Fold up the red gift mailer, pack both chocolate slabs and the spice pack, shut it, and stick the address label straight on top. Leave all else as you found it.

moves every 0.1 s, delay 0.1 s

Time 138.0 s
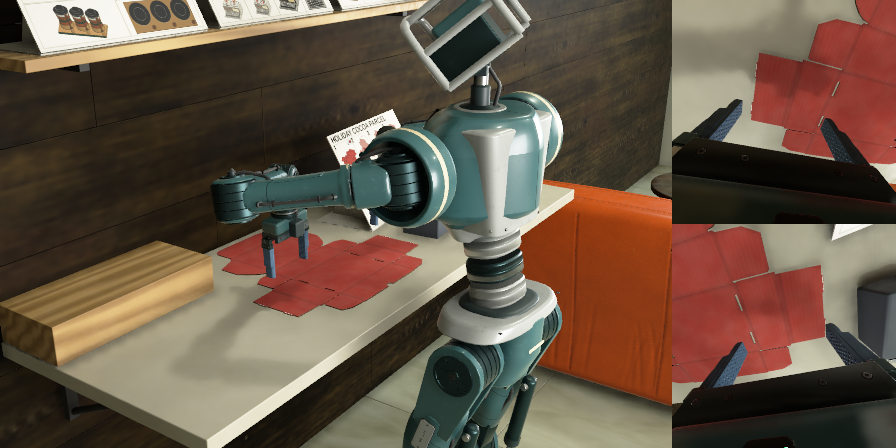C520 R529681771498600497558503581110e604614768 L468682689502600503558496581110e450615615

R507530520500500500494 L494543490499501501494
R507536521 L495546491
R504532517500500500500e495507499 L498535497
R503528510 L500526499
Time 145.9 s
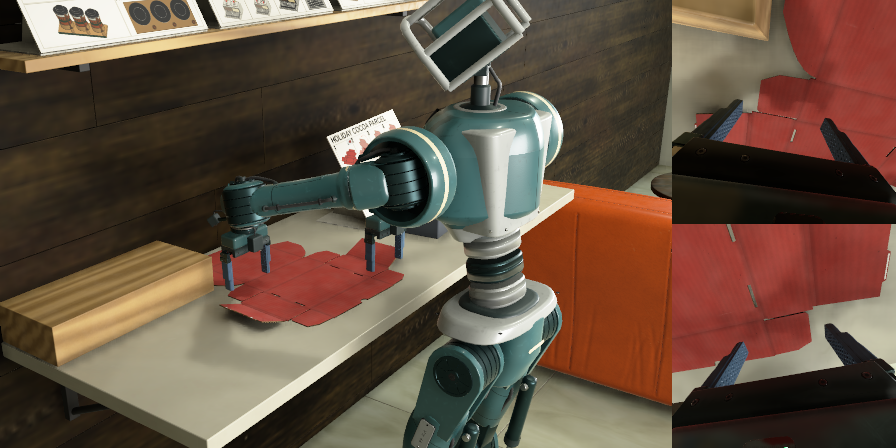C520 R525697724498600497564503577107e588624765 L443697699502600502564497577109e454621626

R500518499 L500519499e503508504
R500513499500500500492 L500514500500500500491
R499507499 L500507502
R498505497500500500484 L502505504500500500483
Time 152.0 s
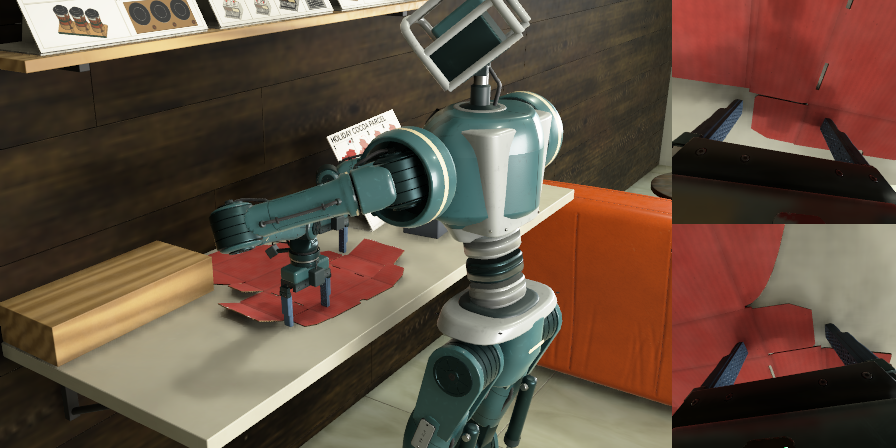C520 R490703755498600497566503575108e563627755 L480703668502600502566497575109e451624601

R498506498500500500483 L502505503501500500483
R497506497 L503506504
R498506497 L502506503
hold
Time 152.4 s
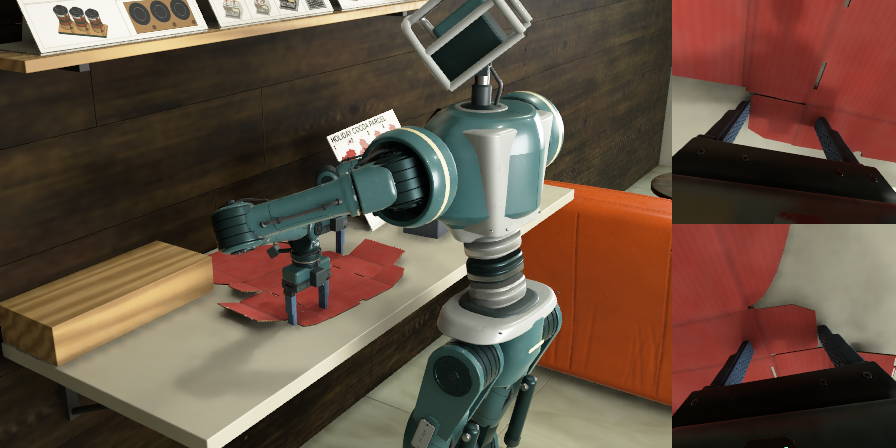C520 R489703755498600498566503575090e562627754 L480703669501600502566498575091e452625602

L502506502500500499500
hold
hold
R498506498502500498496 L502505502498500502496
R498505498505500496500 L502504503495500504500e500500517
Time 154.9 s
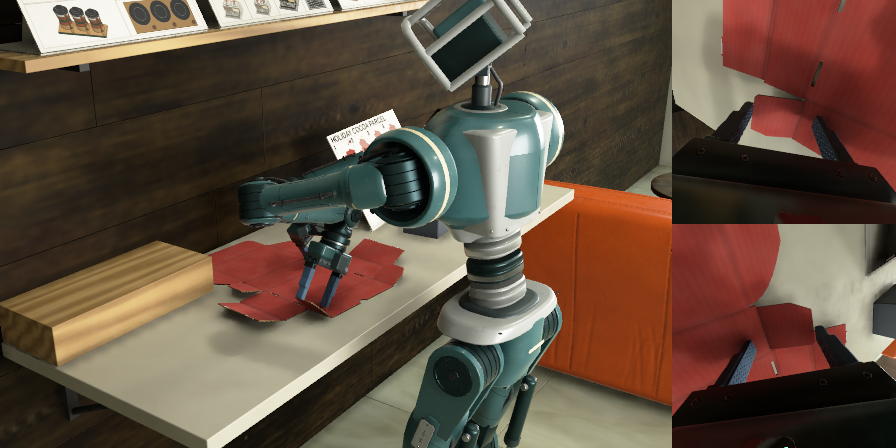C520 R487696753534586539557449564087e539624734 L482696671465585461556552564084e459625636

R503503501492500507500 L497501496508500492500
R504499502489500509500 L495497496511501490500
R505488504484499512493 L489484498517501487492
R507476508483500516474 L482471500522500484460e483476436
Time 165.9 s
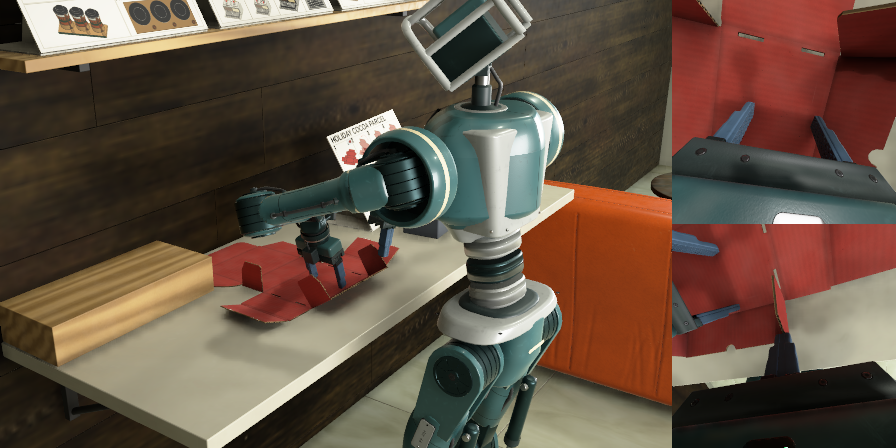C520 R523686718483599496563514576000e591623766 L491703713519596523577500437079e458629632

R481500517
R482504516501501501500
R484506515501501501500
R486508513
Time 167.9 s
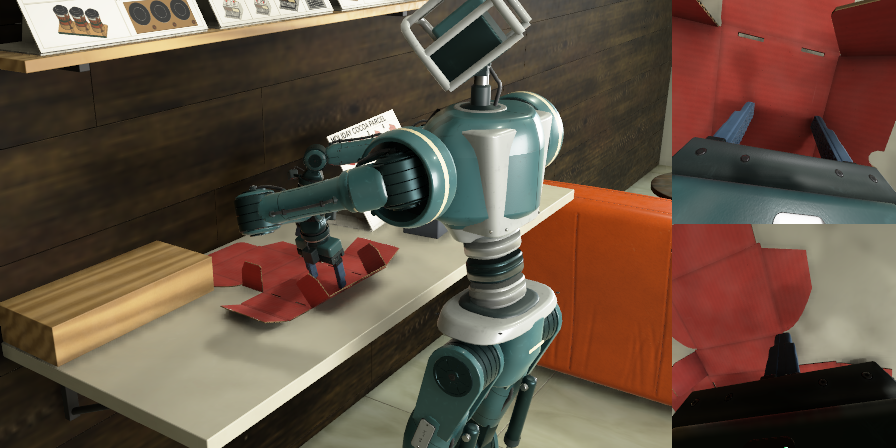C520 R471690761478598500563514577000e557623752 L491703713519596523577500437079e458628633

R506513495
R511499491501501501500
R514491489501501502500
R515488487501500502500
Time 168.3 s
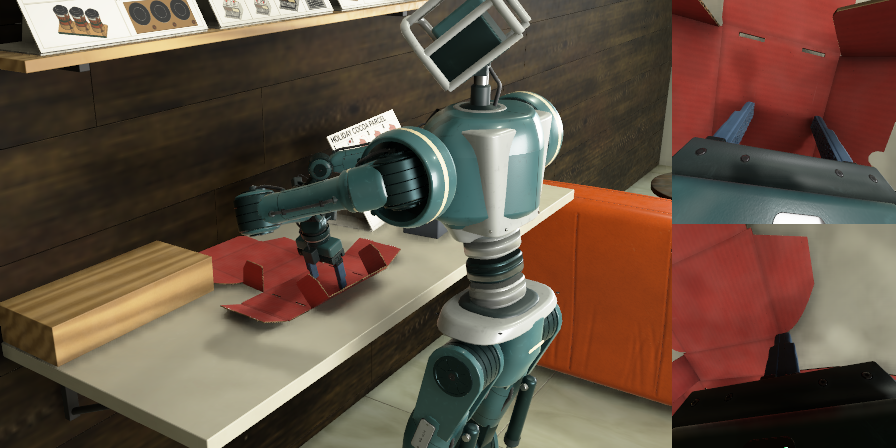C520 R474693759475597502563514576000e559625754 L492703713519596522577500436080e458628632

R515488487501500501500
R516490487501500501500
R518493486501500501500
R519496485501500501500
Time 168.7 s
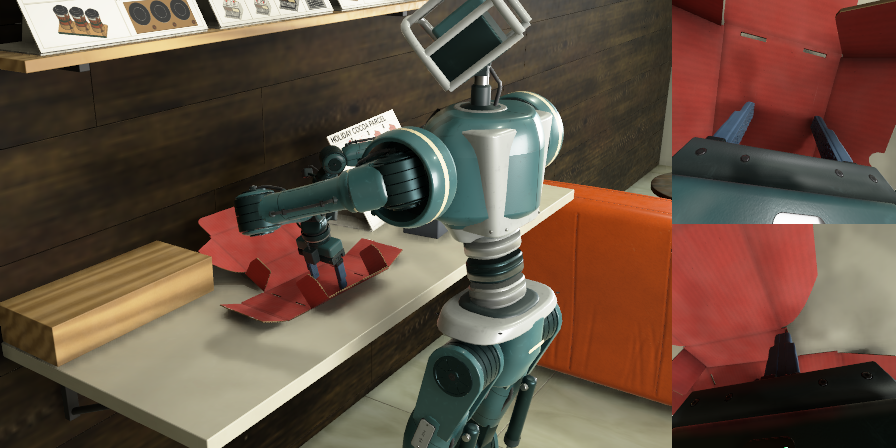C520 R478686755470595506563515576000e567622759 L492703712519596522576500436080e458628633

R519498484501500501500
R519500485501500501500
R519504485501500501500e515497506
R519506486501500500500e514498505
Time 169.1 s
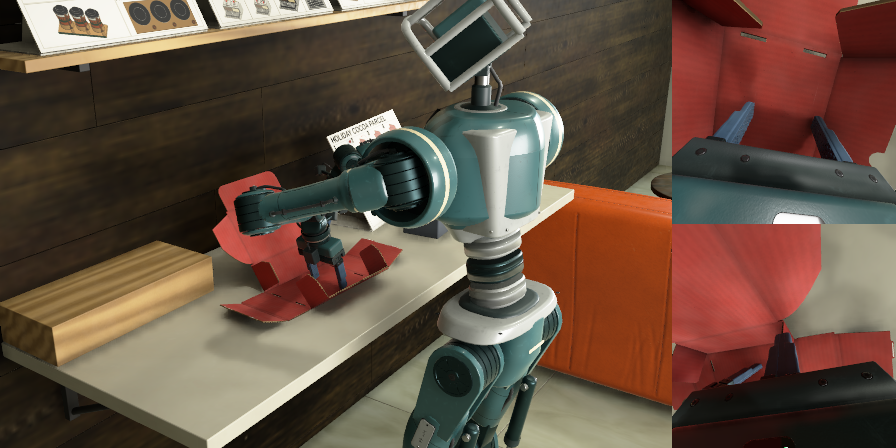C520 R486683748466593510563515576000e575621763 L492703712519596522576500436080e458628633

R518508487500500500500
R516509489500501499500
R515508490
R513507491
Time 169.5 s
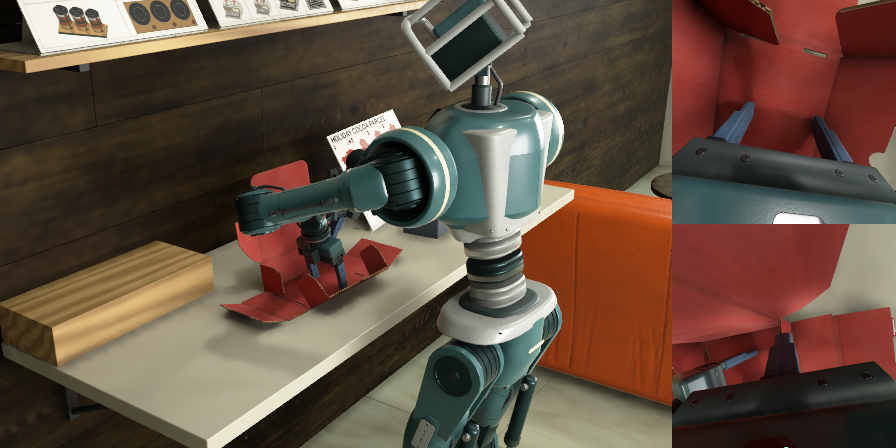C520 R492685743464593511563515576000e580621764 L492703712519596522576500436080e458628633

R508505495
R503503498
hold
hold
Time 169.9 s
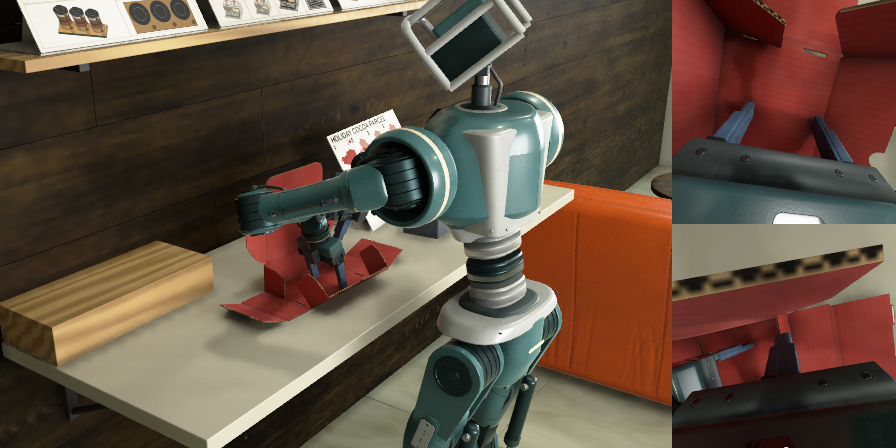C520 R495686741465593511563515576000e582622764 L492703712519596522576500436080e458628633

hold
R500503500 L500491499
L500471499
R500503501 L501455500
L502454497500499501500
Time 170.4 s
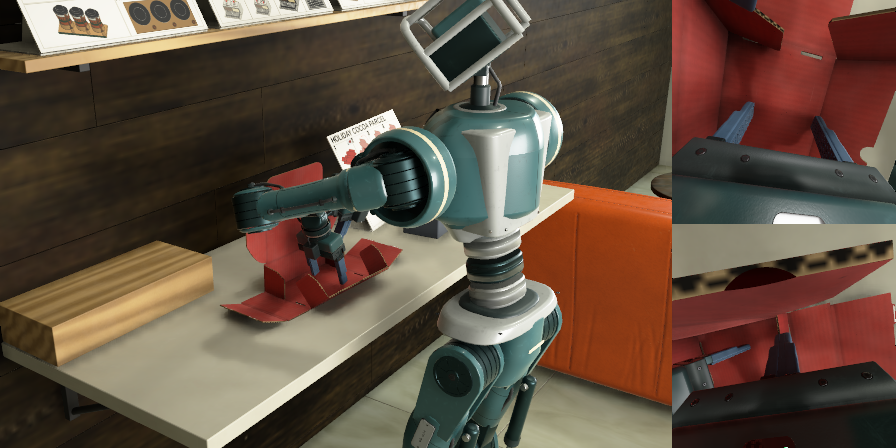C520 R495686741465593511563515576000e582622764 L492697712519596522577500436080e457625632

R500503501500500500500 L500462488498500502500e492477493
L497470477496500503500e491478487
L495486464493500505500e491483481
L493500456492500506500e492489478
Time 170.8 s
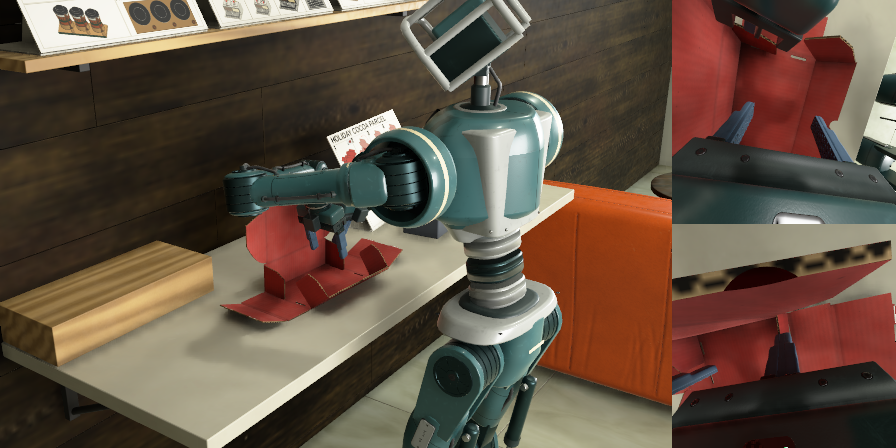C520 R495686741465593510563515576000e582622764 L492680707515597520577501437080e453615628

L492507453491500506500
L492508452491500507503
L492507453491500507500
L493506455492500506500
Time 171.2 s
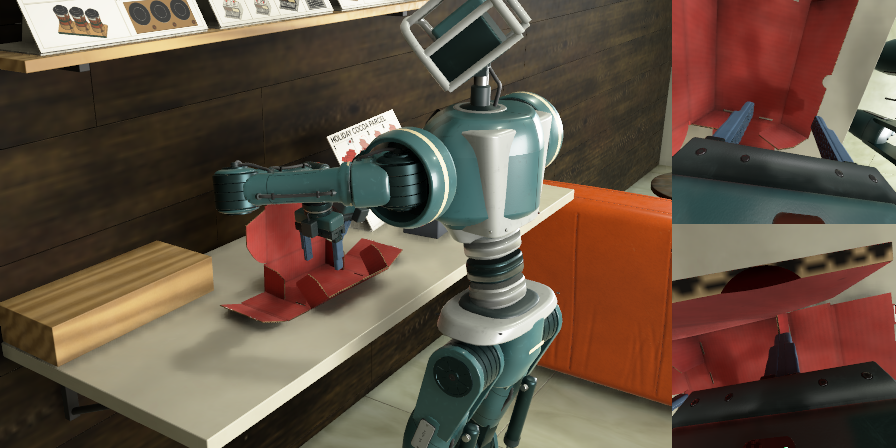C520 R495686741465593510563515576000e582622764 L488681687506600508577501437083e450612618

L495504473495500503500
L498502491
hold
hold
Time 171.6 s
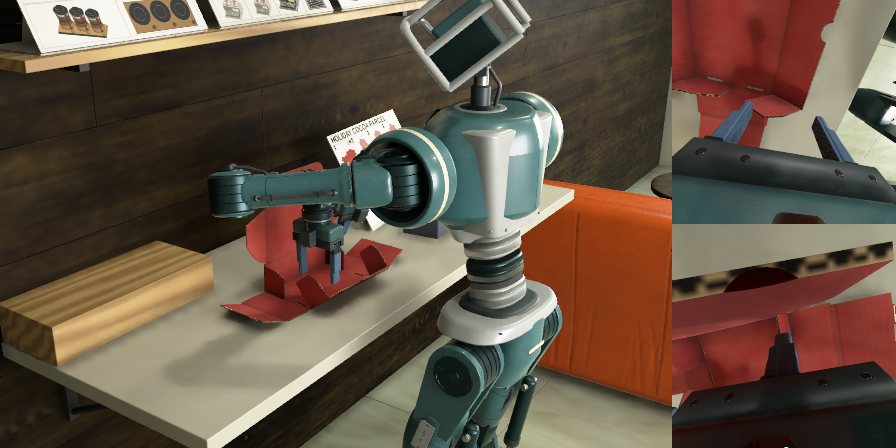C520 R495686741465593511563515576000e582622764 L486682674500600500577500437083e449611611

hold
hold
L500501501
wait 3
L493509505
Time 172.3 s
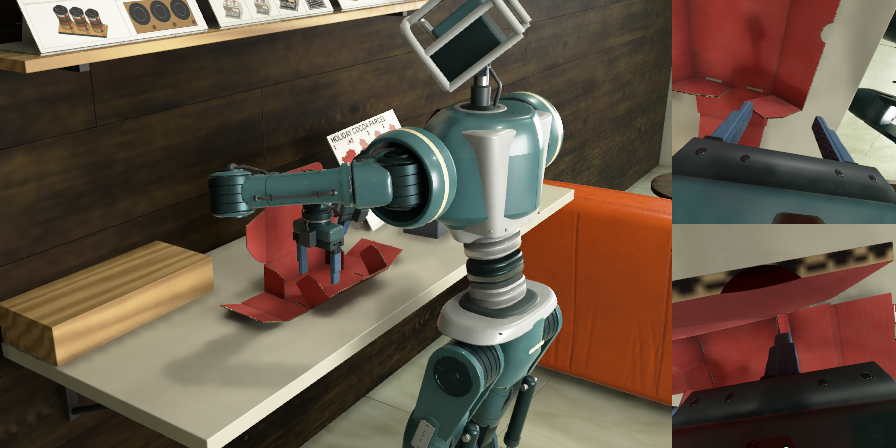C520 R495686741465593510563515576000e582622764 L486682674500600500577500437083e449611611

L486516509500500501495
L485511511
L486501512500500500488
L485496513e500494506
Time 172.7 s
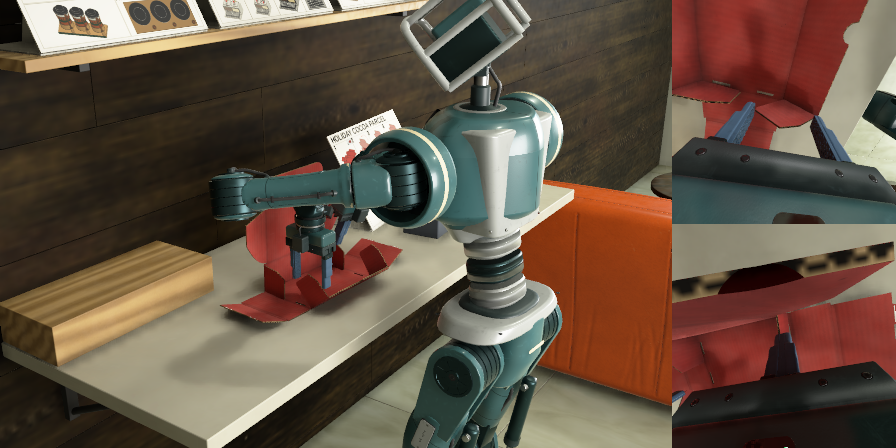C520 R495686741465593510563515576000e582622764 L481687678500600500577500437074e449613613

L483497513
L483500513
L483503513
L483507513
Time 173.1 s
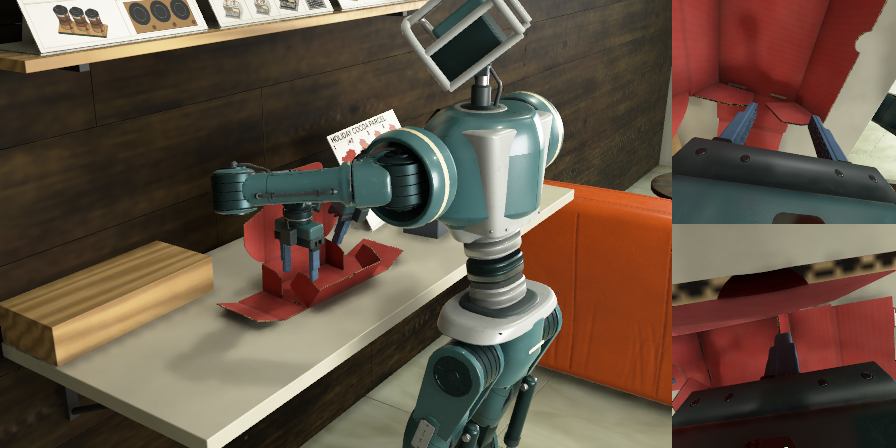C520 R495686741465593511563515576000e582622764 L475685684500600499577499437072e450611615

L484510512
L486511510
L489511508
L493509504
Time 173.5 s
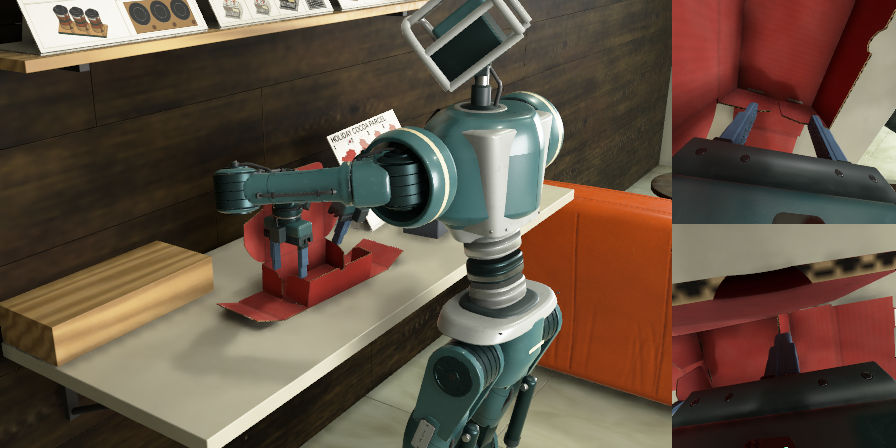C520 R495686741465593511563515576000e582622764 L468686689501600499577499437071e450612619

hold
hold
hold
R508486505498499499500
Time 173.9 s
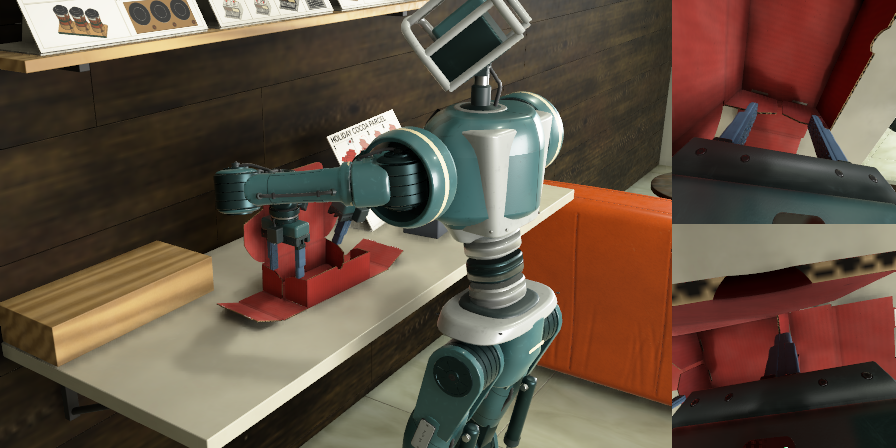C520 R495686741465593511563515576000e582622764 L467686690500600499578499437071e450612620

R518473511495499499500
R528478518488498498500
R535493522481496496500
R536500525478496496500
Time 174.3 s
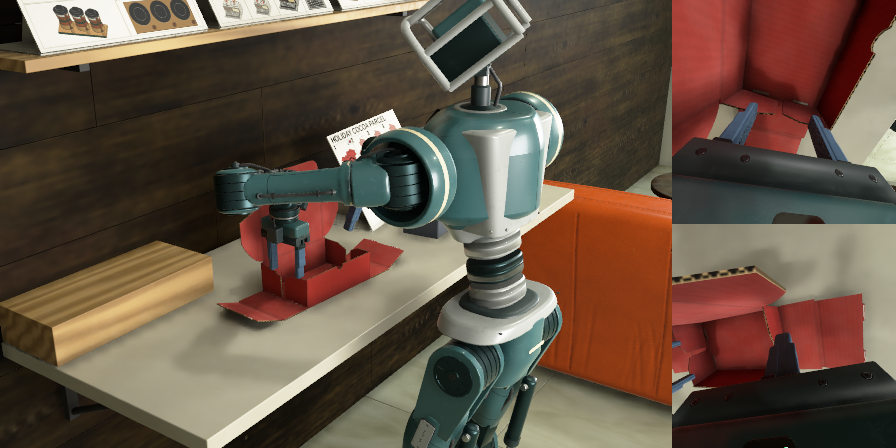C520 R505678746467594497561523575000e592618767 L467686690500600500578500437071e450612619

R535504526478496497500
R531509527482497500500e530500498
R528515530485498502500
R523521531489499504500
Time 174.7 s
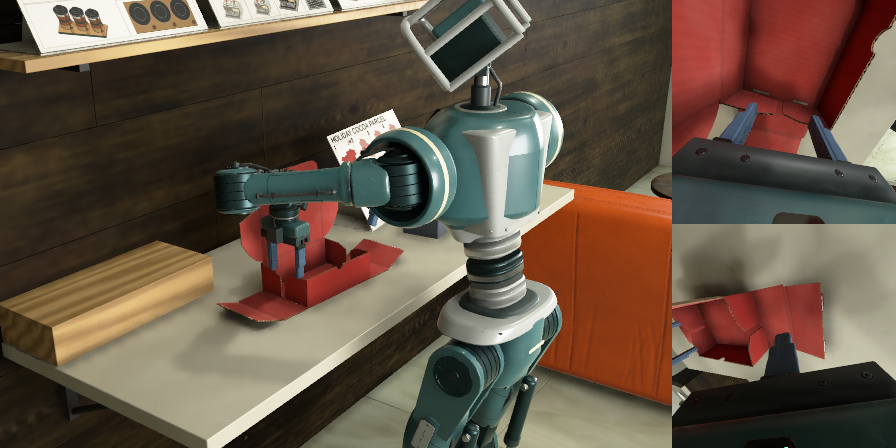C520 R520681758469590468558544568000e608618767 L467686690500600500578500437071e450612619

R519525529492499505500
R512528521495500504500
R505529512497500503500
R500529503
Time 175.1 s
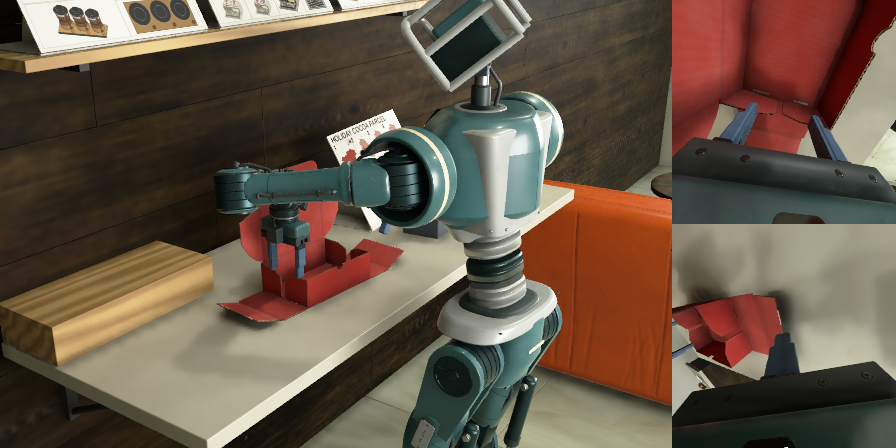C520 R527692769464583458555555563000e613622765 L467686690500600500578500437071e450612619

R496526496499500501500
R491516489497500502500
R486505485495500504500
R487494486493500506500
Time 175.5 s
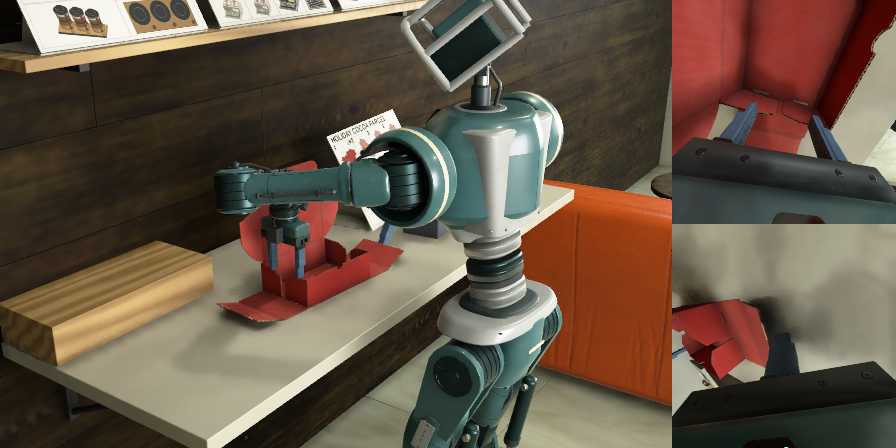C520 R525701766461580455552560561000e610628764 L467686690500600500577500437071e450612619

R489488488492500507500e501501499
R488482486493500506500e500497501
R487481484494500505500
R487492484494500504500
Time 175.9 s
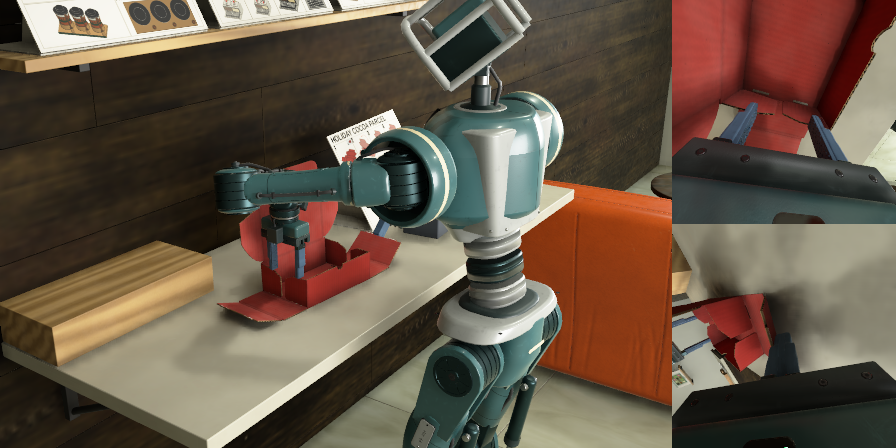C520 R519695760454571447546570554000e610629764 L467686690500600500577500437071e450612619

R487504485495500504510 L501507498
R488501487497500503507
R490491489499500501512
R490485488
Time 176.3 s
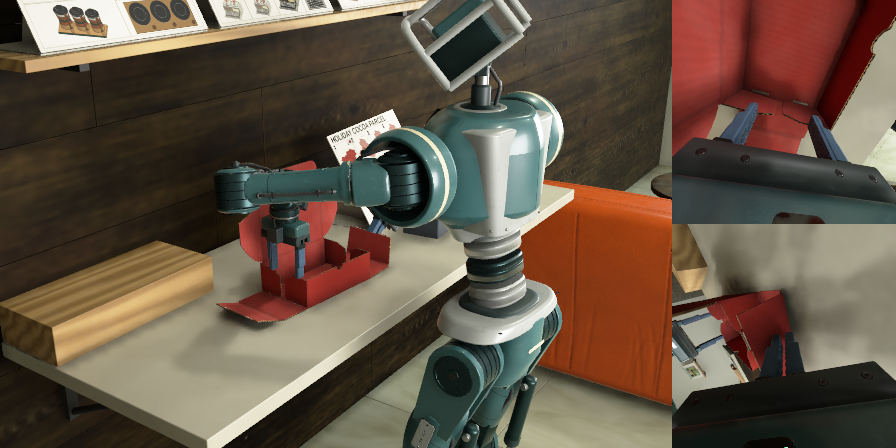C520 R515693755451566443543575550003e608631763 L467686690499600500577500437071e450612619

R490484488501500499519
R489485487
R488487486501499499531
R487490484502499498500
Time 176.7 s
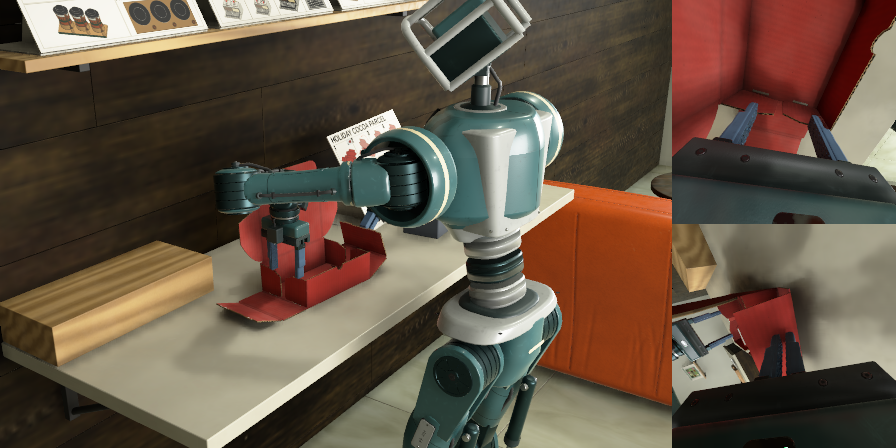C520 R510687750451567444544575551011e607629764 L467686690500600500577500437071e450612619

R487493483503500497530
R487496484505500495500
R487498485508500493518e481489504
R487499484510499492500
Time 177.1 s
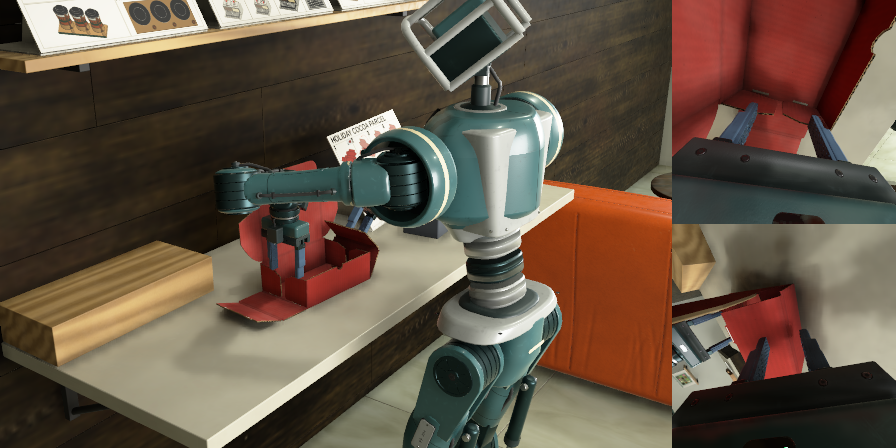C520 R505683743455573448548569555047e603627765 L467686690500600500577500437071e450612619

R487501485510499491500
R487505485510500490500
R488507486511500491500
R491509490512500490500
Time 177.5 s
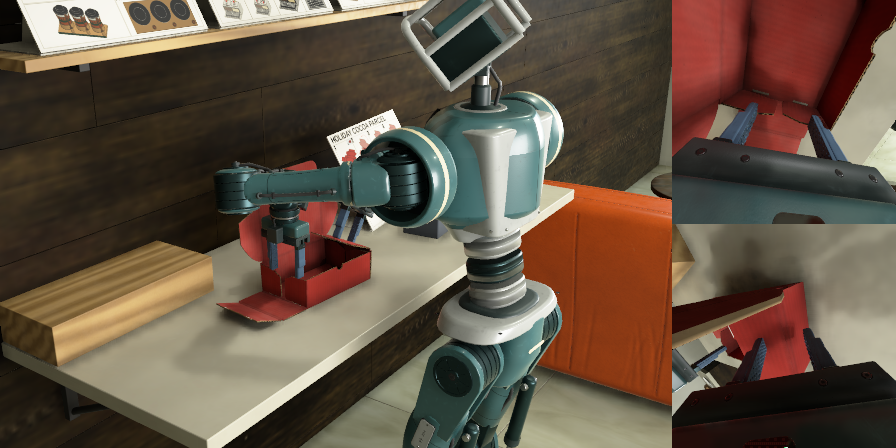C520 R499684736466585460556552564052e592622766 L467686690500600500577500437071e450612619

R494510493513500489500
R495510495514500488500
R496510496513499488495
R498510499511499490500e474491493
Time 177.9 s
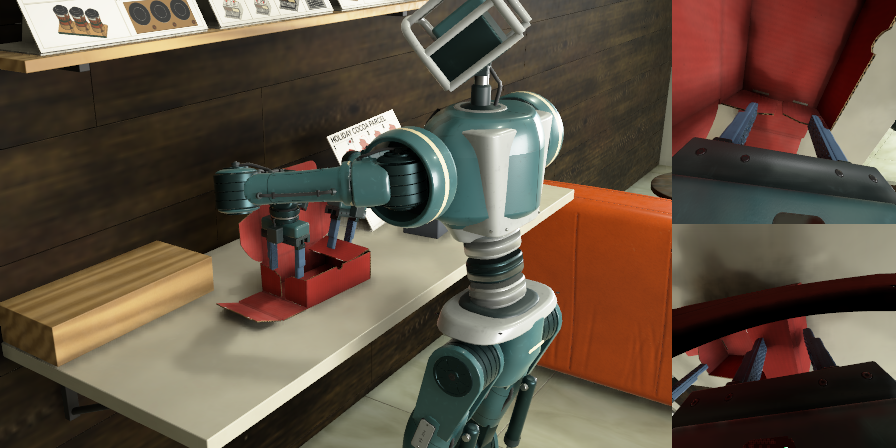C520 R496688733481596478562529572052e579619764 L467686690500600500577500437071e450612619

R500509501509500493489e481494494
R501508502507500494500
R500509502506500495490
R501509503506500495500
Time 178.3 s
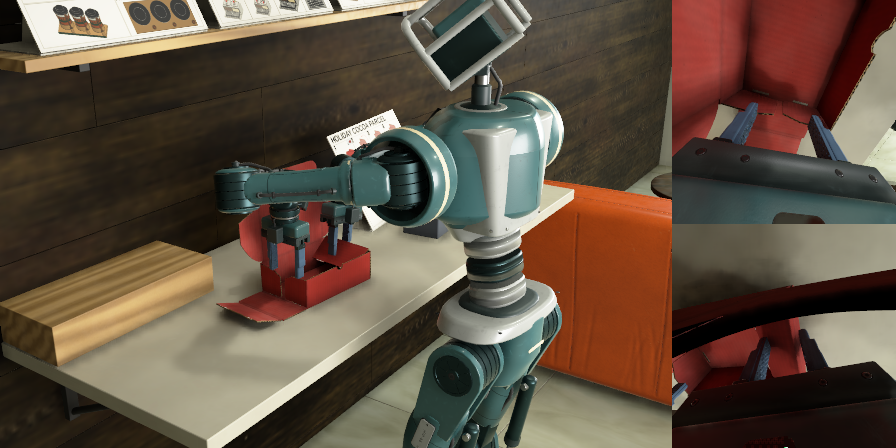C520 R497691734492599491565512575038e570617762 L467686690499600500577500437071e450612619

R501508502505500496490
R502508502504500496500
R501507502504499498496
R501508503509499505500
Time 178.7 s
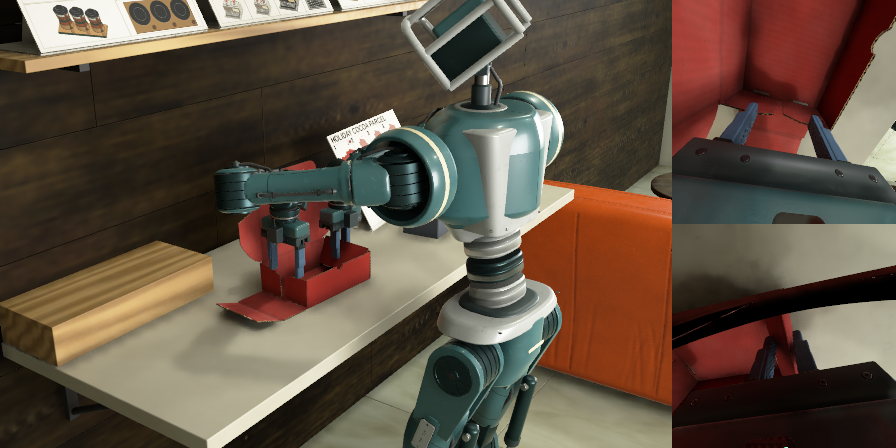C520 R498693735498600499566502575024e566616760 L467686690499600500577500437071e450612619

R501509504513500514495
R502509505515500518500
R501509505515500519496e513504505
R502509505514500517500
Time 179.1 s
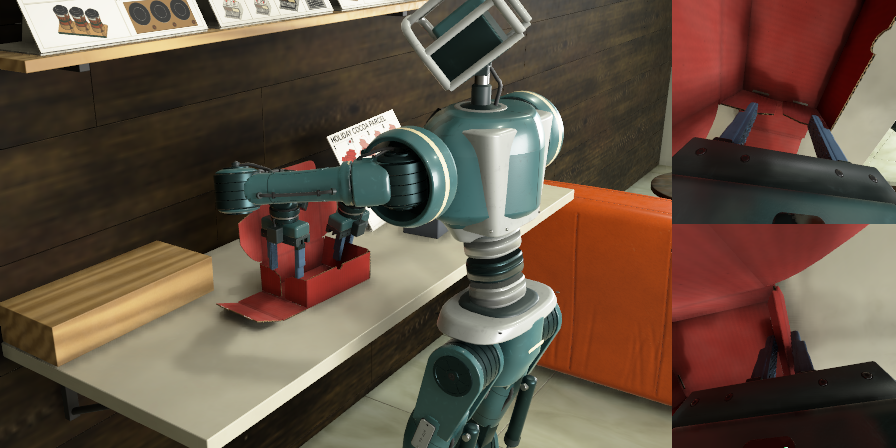C520 R498695736477595520565500576019e570616761 L467686690499600500577500437071e450612619

R502510505511500513497
R502514504507500507500
R502516503
R502512503
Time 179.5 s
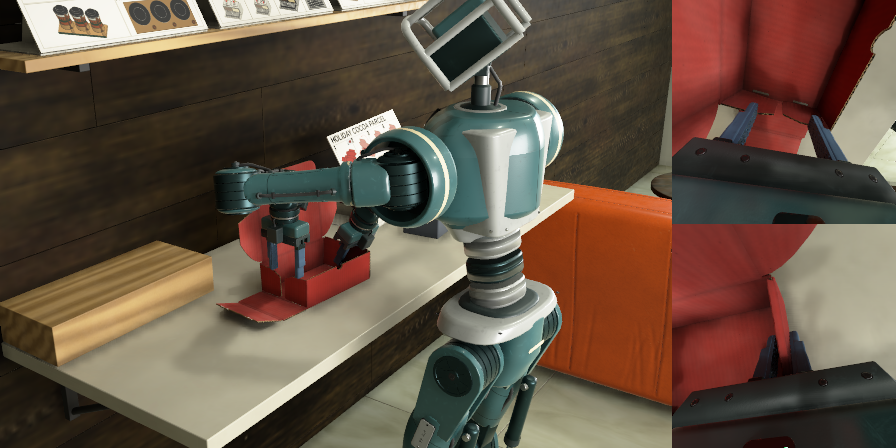C520 R498698736461586532565501576016e573620762 L467686690500600500577500437071e450612619

R502506503500501499500
hold
hold
R502503503
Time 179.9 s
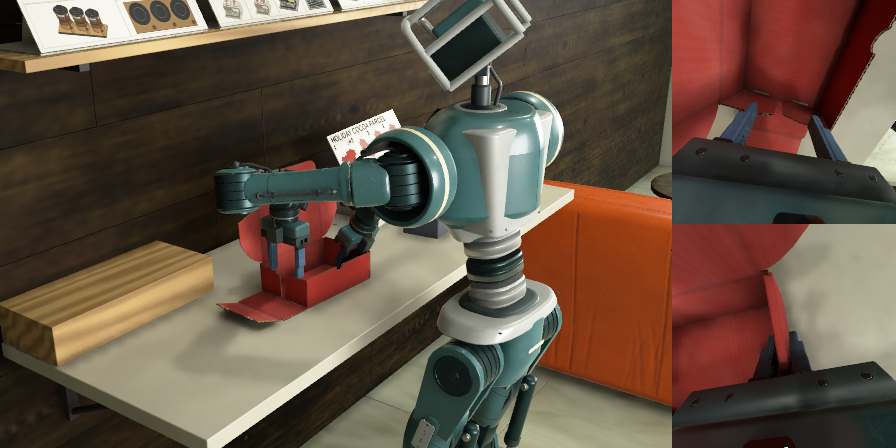C520 R498699736461586532565501576016e573621762 L467686690500600500577500437071e450612619

R502501503500500499497
hold
hold
hold
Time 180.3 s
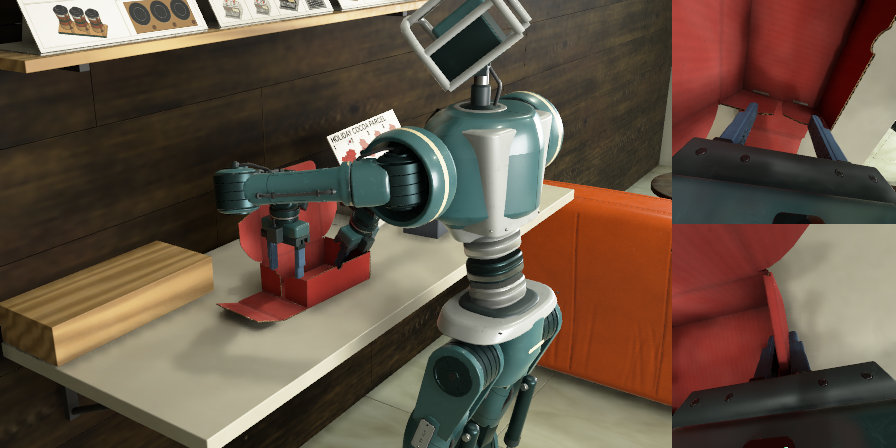C520 R498699736462587532565500576015e572621762 L467686690500600500577500437071e450612619

hold
R501505503
R501509503
R501513503
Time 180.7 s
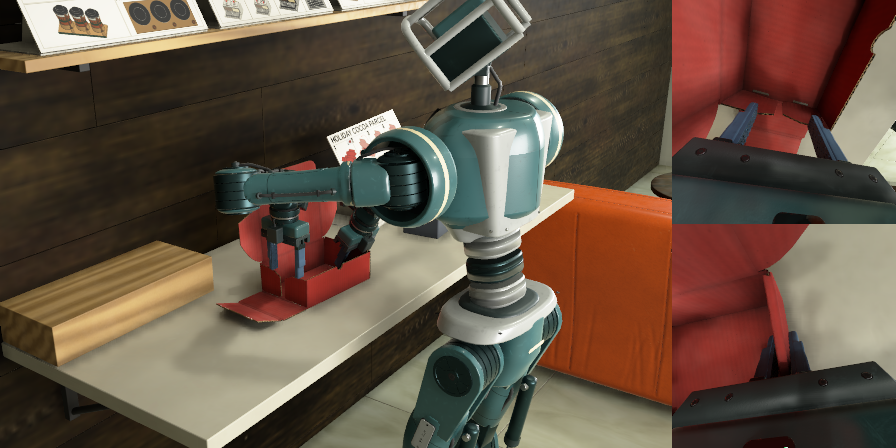C520 R498699737462587532565500576015e573621762 L467686690499600500577500437071e450612619

R501516503
R501520503e499507498
R501522502500500500497
R501520502500500500508
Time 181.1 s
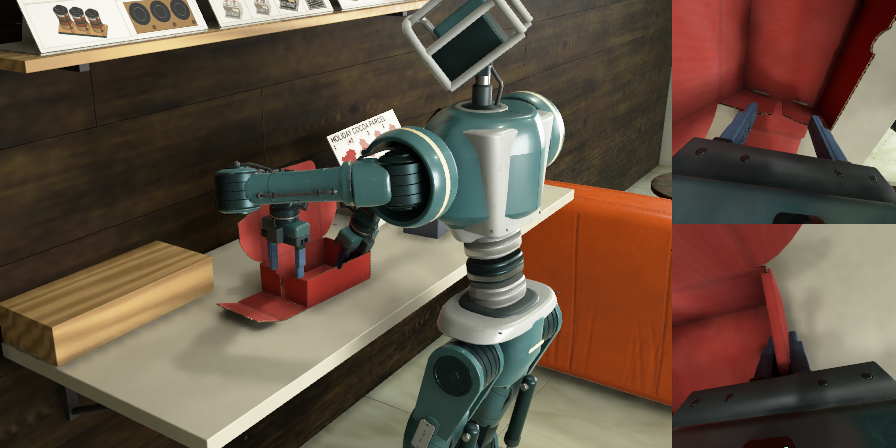C520 R498700737463587532566500576014e572622761 L467686690499600500577501437071e450612619

R501519503
R500513503
R500507503
R500506503
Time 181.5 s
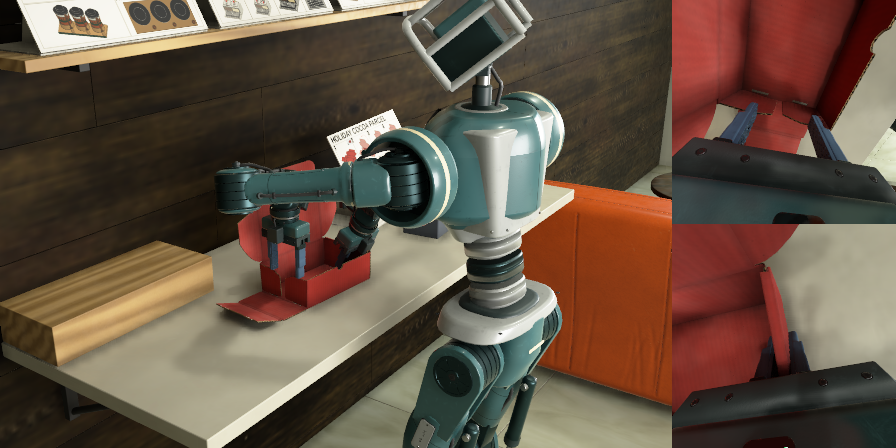C520 R498701736463588532566500575014e572621761 L467686690500600500577500437071e450612619

hold
hold
R500501503502499502504
R500497503
R499497502501499502504
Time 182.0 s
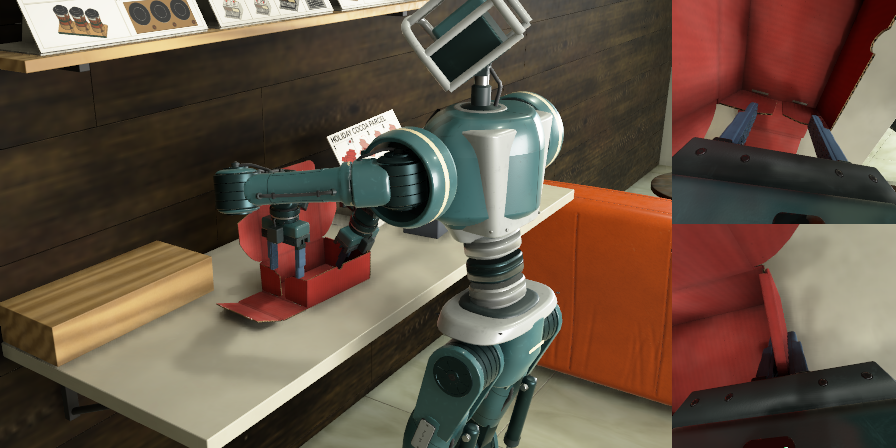C520 R499700737464587532566499575009e572621761 L467686690500600500577500437071e450612619

R498498501500499502504
hold
hold
R499499501
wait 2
R499503501500499502509
R499507501
